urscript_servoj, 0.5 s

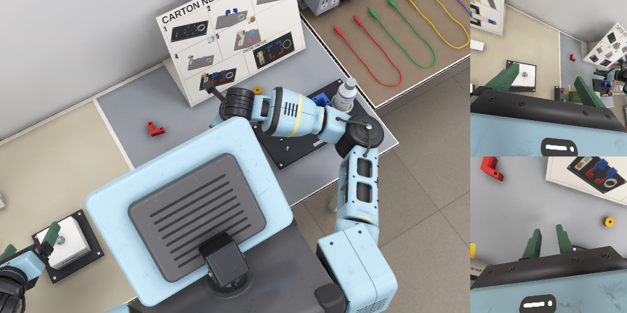R joints 109 37 -72 102 -113 86 23, 594 -149 91, 34 12 -93, 60 -79 12, 30. L joints 32 70 52 144 -85 92 54, 377 360 288, 73 -25 -64, -1 -93 36, 110. Torso joints 323. Base. Camera 2 38 1331, 35 -14 -93, -36 -93 0
servoj([1.9104, 0.6371, -1.2579, 1.7718, -1.9718, 1.5057, 0.4056]) # right
rq_move(185) # right
servoj([0.5535, 1.2272, 0.9092, 2.5063, -1.4916, 1.6006, 0.9427]) # left
rq_move(0) # left
set_torso([0.323])
set_base([0.000, 0.000, 0.0000])

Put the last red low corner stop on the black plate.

servoj([1.9210, 0.3271, -1.2966, 1.5744, -2.1937, 1.5254, 0.8714]) # right
servoj([0.5518, 1.2232, 0.9086, 2.5072, -1.4935, 1.6007, 0.9403]) # left
